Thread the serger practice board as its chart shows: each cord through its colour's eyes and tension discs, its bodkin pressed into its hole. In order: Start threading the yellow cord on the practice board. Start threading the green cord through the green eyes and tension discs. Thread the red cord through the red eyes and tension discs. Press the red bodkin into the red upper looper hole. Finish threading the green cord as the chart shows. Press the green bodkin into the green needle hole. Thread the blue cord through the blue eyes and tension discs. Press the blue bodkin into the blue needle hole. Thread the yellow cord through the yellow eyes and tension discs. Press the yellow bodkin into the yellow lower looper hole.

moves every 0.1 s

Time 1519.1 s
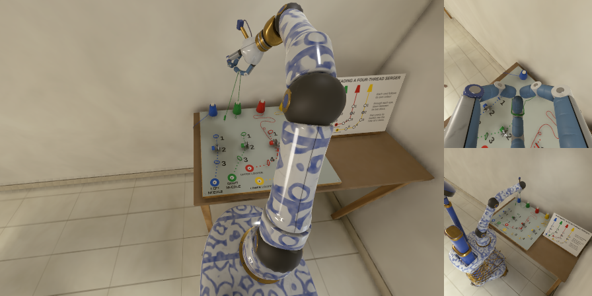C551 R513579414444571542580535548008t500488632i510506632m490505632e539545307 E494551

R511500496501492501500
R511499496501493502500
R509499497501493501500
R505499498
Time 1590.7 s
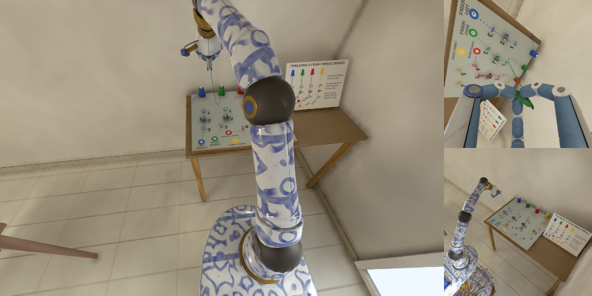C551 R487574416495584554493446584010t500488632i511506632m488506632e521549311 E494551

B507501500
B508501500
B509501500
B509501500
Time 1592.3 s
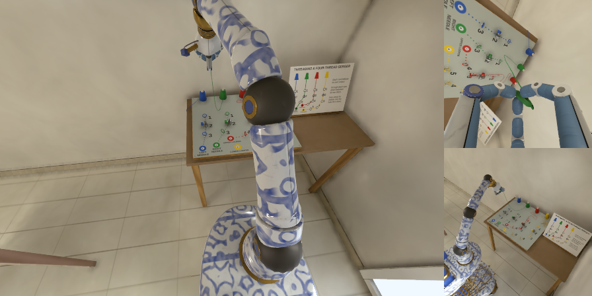C551 R487574416495584554493446584010t500488632i511506632m488506632e521549312 E494551

B503501500
B504500500
B505500500
B506501500
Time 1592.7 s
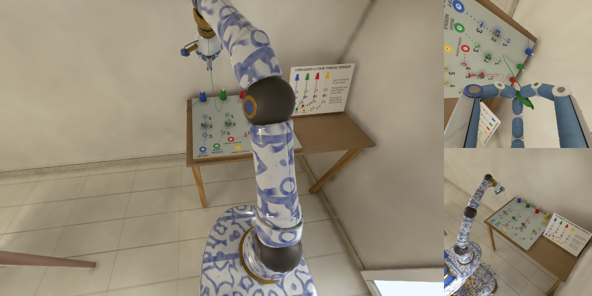C551 R487574416495584554493446584010t500488632i511506632m488506632e521549312 E494551

B508501500
B509501500
B509501500
B510501500
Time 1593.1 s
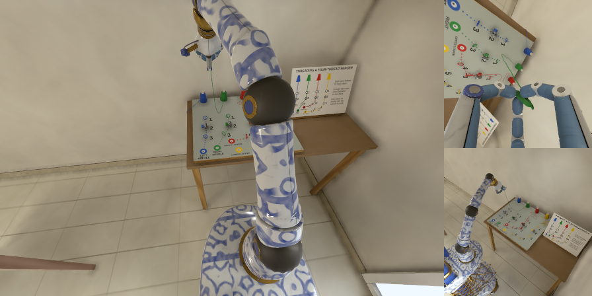C551 R487574416495584554493446584010t500488632i511506632m488506632e521549311 E494551

B510501500
B510501500
B510501500
B509501500
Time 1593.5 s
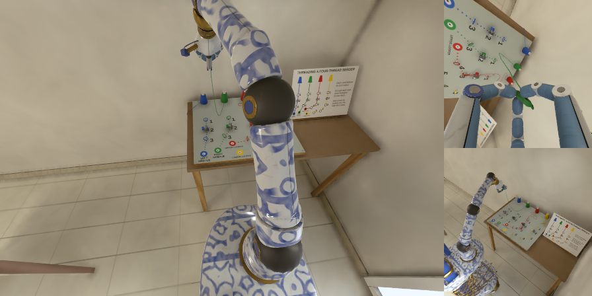C551 R487574416495584554493446584010t500488632i511506632m488506632e521549311 E494551

B508501500
B507501500
B506501500
B505501500
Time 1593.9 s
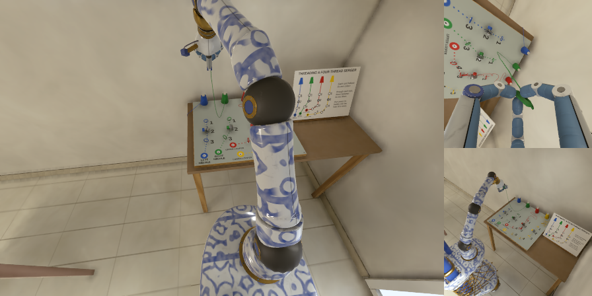C551 R487574416495584554493446584010t500488632i511506632m488506632e521549311 E494551

B504500500
hold
hold
B501501500
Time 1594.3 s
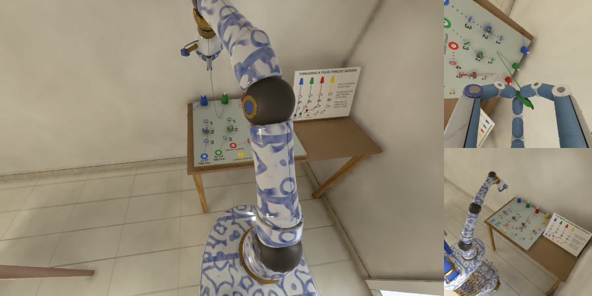C551 R487574416495584554493446584010t500488632i511506632m488506632e521549312 E494551

B503501500
B505500500
B506500500
B507501500
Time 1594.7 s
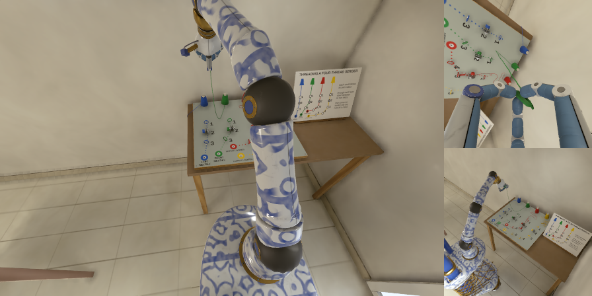C551 R487574416495584554493446584010t500488632i511506632m488506632e521549311 E494551

B508501500
B509501500
B510501500
B510501500
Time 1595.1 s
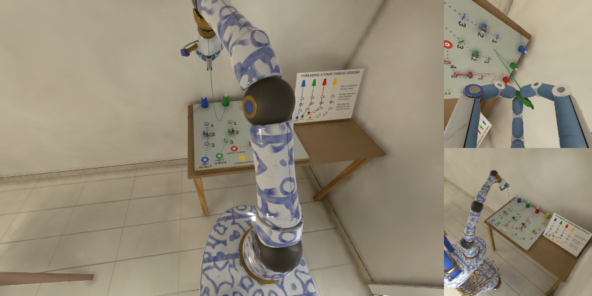C551 R487574416495584554493446584010t500488632i511506632m488506632e521549311 E494551

B510501500
B510501500
B510501500
B509501500
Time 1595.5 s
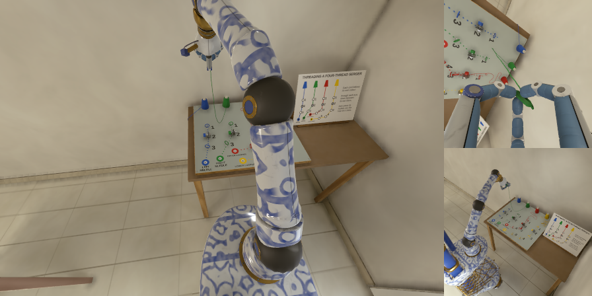C551 R487574416495584554493446584010t500488632i511506632m488506632e521549311 E494551

B508501500
B507501500
B505501500
B504501500
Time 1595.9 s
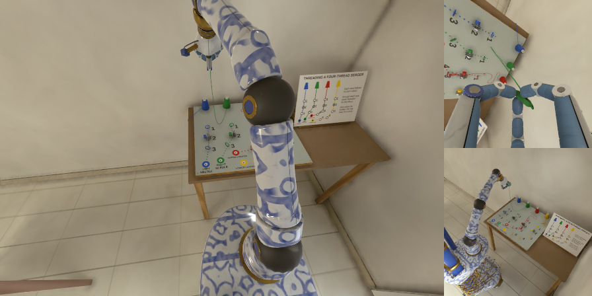C551 R487574416495584554493446584010t500488632i511506632m488506632e521549311 E494551

hold
hold
B501500500
B503500500
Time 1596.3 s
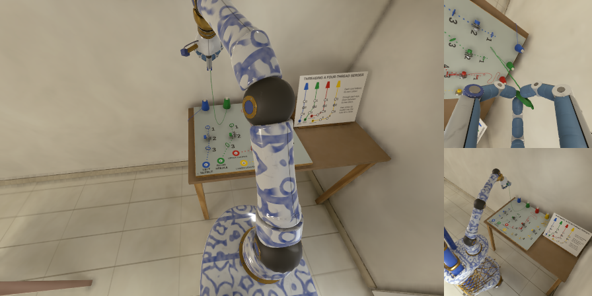C551 R487574416495584554493446584010t500488632i511506632m488506632e521549312 E494551

B504500500
B505501500
B507501500
B508501500
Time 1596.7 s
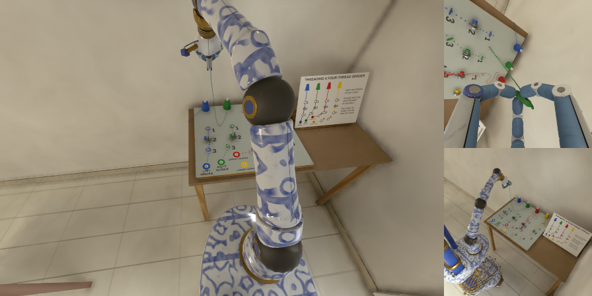C551 R487574416495584554493446584010t500488632i511506632m488506632e521549311 E494551

B509501500
B509501500
B510501500
B510501500
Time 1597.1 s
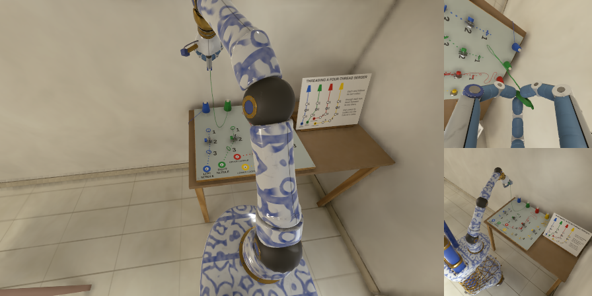C551 R487574416495584554493446584010t500488632i511506632m488506632e521549311 E494551

B510501500
B510501500
B509501500
B508501500
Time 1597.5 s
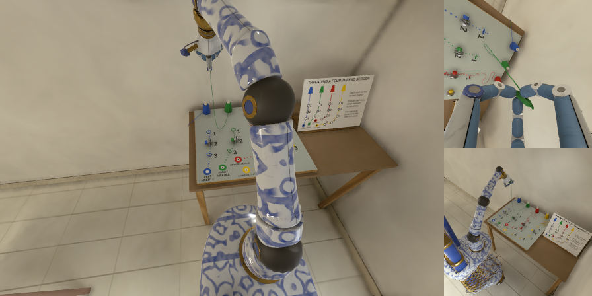C551 R487574416495584554493446584010t500488632i511506632m488506632e521549311 E494551

B507501500
B506501500
B505500500
hold
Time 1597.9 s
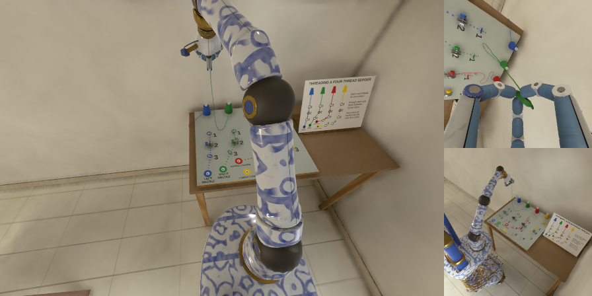C551 R487574416495584554493446584010t500488632i511506632m488506632e521549311 E494551

B501500500
B501501499
B502501500
B504500500
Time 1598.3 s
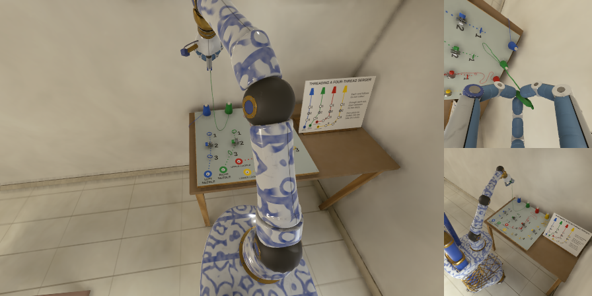C551 R487574416495584554493446584010t500488632i511506632m488506632e521549312 E494551

B505500500
B506501500
B507501500
B508501500
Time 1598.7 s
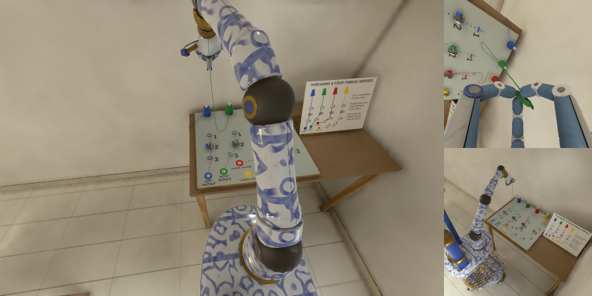C551 R487574416495584554493446584010t500488632i511506632m488506632e521549311 E494551

B509501500
B510501500
B510501500
B510501500
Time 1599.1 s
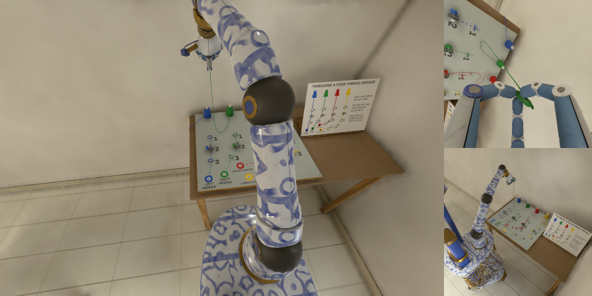C551 R487574416495584554493446584010t500488632i511506632m488506632e521549311 E494551

B510501500
B510501500
B509501500
B507501500
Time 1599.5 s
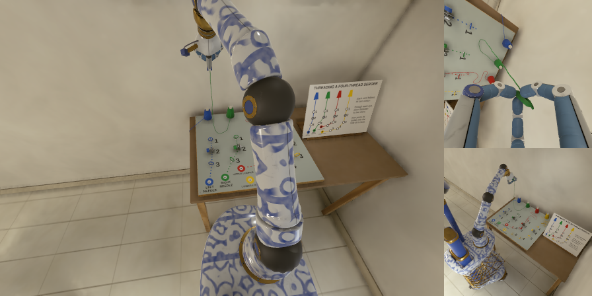C551 R487574416495584554493446584010t500488632i511506632m488506632e521549311 E494551

B506501500
B505501500
B504500500
hold
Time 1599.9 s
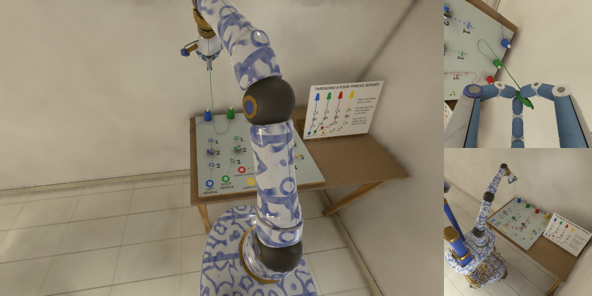C551 R487574416495584554493446584010t500488632i511506632m488506632e521549312 E494551

B501500500
B503501500
B506501500
B506501500
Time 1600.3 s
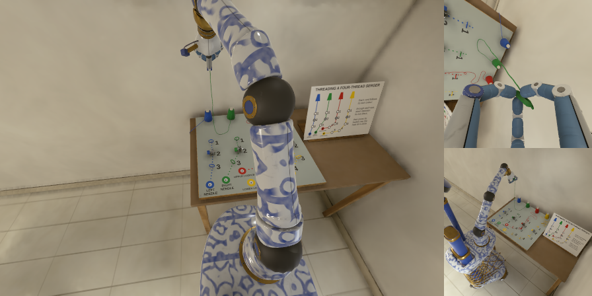C551 R487574416495584554493446584010t500488632i511506632m488506632e521549311 E494551

hold
hold
hold
hold
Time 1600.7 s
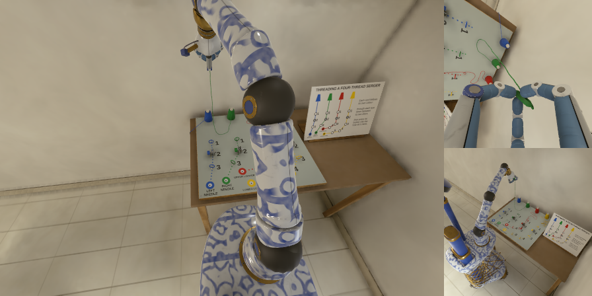C551 R487574416495584554493446584010t500488632i511506632m488506632e521549312 E494551

hold
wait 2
R500498500
R500492500e500493500
R500485500e500483500
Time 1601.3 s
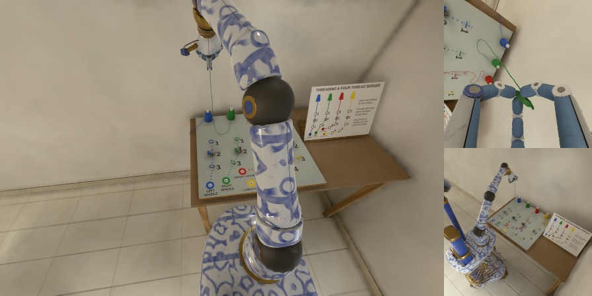C551 R487573416495584554493446584010t500488632i511506632m488506632e521549312 E494551

R500478500e500479500
R500473500e498481502
R500475500e499481502
R500479500e500480501
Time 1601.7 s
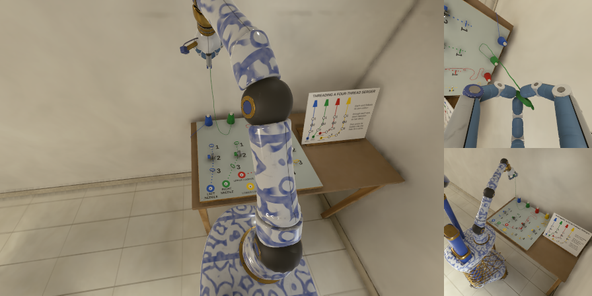C551 R487572416495584554493446584010t500488632i511506632m488506632e521549312 E494551

R501480500e500479500
R500481500e500479499
R500486500e502477497
hold
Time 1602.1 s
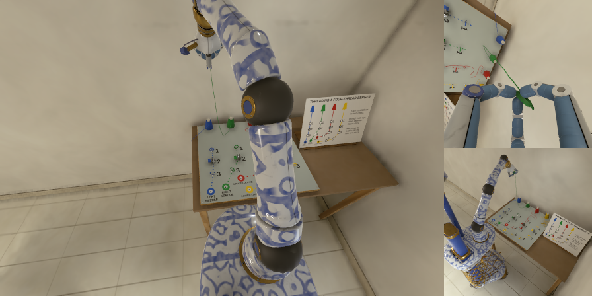C551 R487573416495584554493446584010t500488632i511506632m488506632e521549312 E494551

hold
hold
hold
hold
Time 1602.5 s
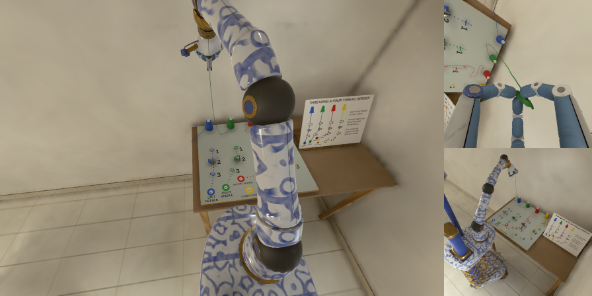C551 R487574416495584554493446584010t500488632i511506632m488506632e521549312 E494551

hold
hold
R499499500
R495501502501500500500
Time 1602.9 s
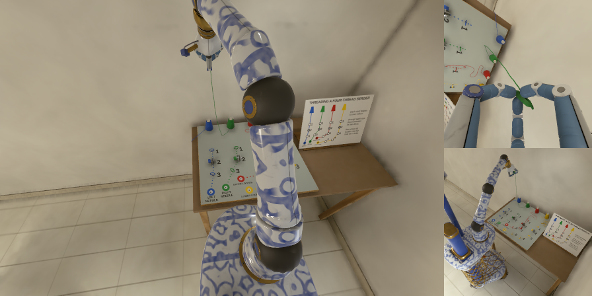C551 R487574416495584554493446584010t500488632i511506632m488506632e521549312 E494551

R490503504
R485505506502500500500
R482506507503500500500
R481506508503500500500
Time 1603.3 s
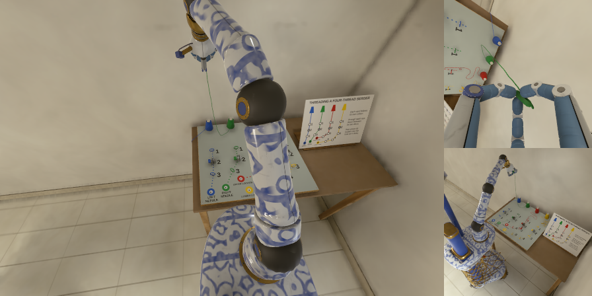C551 R481576418495582557492443582010t500488632i511506632m488506632e518551314 E494551

R480507508503500501500
R481507508503500501500
R482506507503500500500
R484504507503499500500
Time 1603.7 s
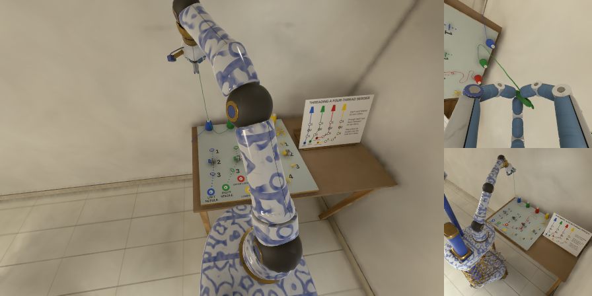C551 R473579422495580560493440580010t500488632i511506632m488506632e513555317 E494551

R488504506
R493502503501500501500
hold
hold
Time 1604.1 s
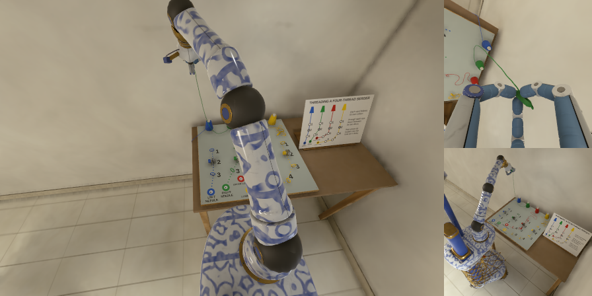C551 R469580424494579561493439579010t500488632i511506632m488506632e511557318 E494551

R501499499
hold
hold
hold
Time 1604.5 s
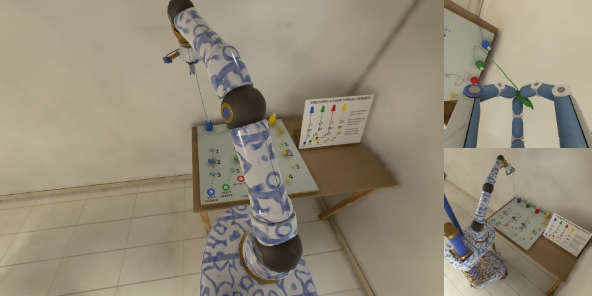C551 R469580423494579561493438578010t500488632i511506632m488506632e511557318 E494551

hold
hold
hold
hold
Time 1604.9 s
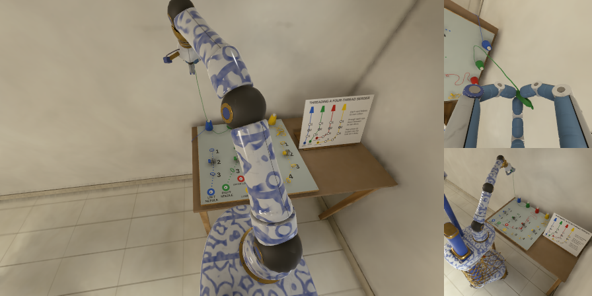C551 R469580423494579561493439579010t500488632i511506632m488506632e511557318 E494551

hold
hold
hold
hold
B503500500
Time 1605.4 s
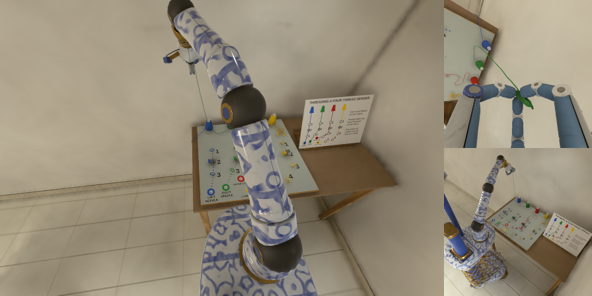C551 R469580423494579561493438579010t500488632i511506632m488506632e511557318 E494551

B506500500
B507500500
B508500500
B508500500
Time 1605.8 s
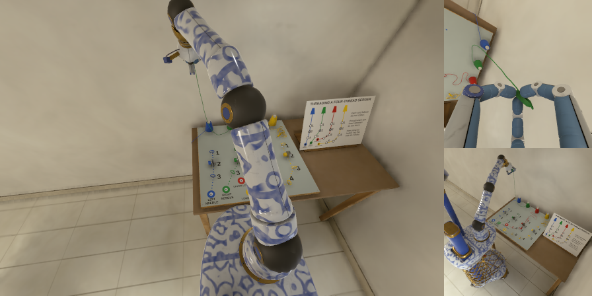C551 R469580423494579561493438578010t500488632i511506632m488506632e511557318 E494551

B506500500
hold
hold
hold
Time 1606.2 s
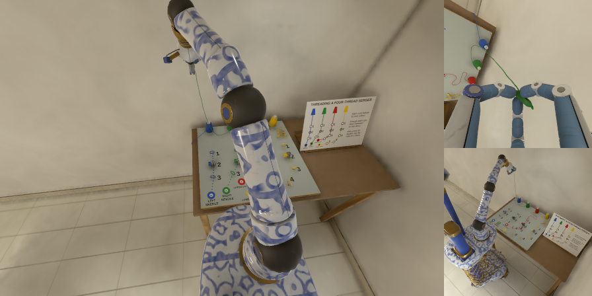C551 R469580423494579561493438579010t500488632i511506632m488506632e511557318 E494551

hold
hold
hold
hold
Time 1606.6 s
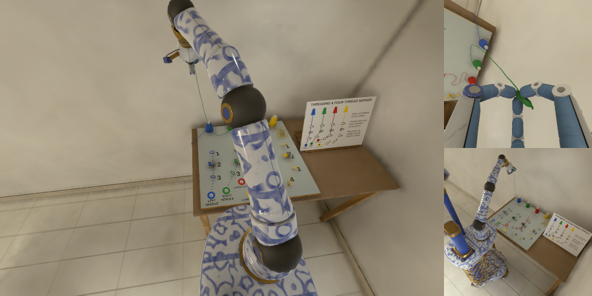C551 R469580423494579561493439579010t500488632i511506632m488506632e511557318 E494551

hold
hold
hold
hold
R497504496
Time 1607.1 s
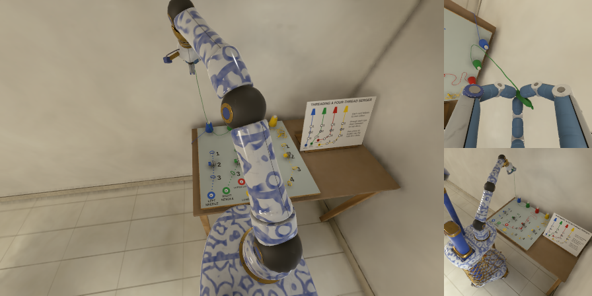C551 R469580423494579561493439579010t500488632i511506632m488506632e511557318 E494551

R493509492
R490512488
R489515486
R490517483
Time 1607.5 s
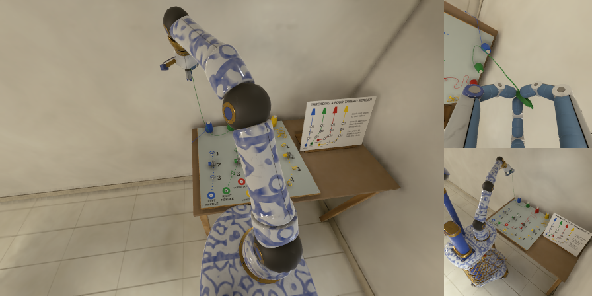C551 R466585419494579561493438578010t500488632i511506632m488506632e512552313 E494551

R492519481
R497519480
R503520480
R508519480499499499500
